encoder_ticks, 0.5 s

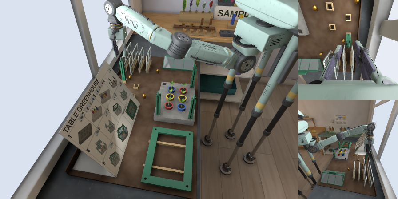R joints 3 108 80 46 -97 -110 68, 798 -299 215, 0 0 -100, 86 -50 0, 36. Torso joints 617. Base. Camera 939 649 750, -22 -69 -69, -94 33 -2
2084,3279,2954,2575,949,799,2821,36,617,0,0,2048

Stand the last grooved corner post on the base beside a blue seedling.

2069,3260,2952,2608,955,814,2805,40,617,0,0,2048
